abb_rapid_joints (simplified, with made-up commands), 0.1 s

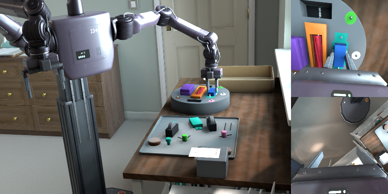R joints -9 134 22 118 -72 42 138, 398 -315 399, 0 0 -100, 0 100 0, 110. L joints 76 106 -108 77 -59 11 5, 202 685 94, 0 0 -100, 85 52 0, 35. Torso joints 756. Base. Camera 1628 -737 778, -78 53 -33, 58 81 -9
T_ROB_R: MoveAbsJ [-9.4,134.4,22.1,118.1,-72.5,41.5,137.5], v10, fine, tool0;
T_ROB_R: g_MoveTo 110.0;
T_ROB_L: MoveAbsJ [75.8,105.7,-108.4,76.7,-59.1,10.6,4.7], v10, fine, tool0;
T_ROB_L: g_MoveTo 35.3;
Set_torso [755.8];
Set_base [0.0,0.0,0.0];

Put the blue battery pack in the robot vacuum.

T_ROB_R: MoveAbsJ [-9.5,134.5,22.3,118.1,-72.5,41.6,137.6], v10, fine, tool0;
T_ROB_L: MoveAbsJ [75.4,104.5,-110.5,76.0,-56.7,11.4,5.5], v100, fine, tool0;
T_ROB_L: g_MoveTo 0.0;
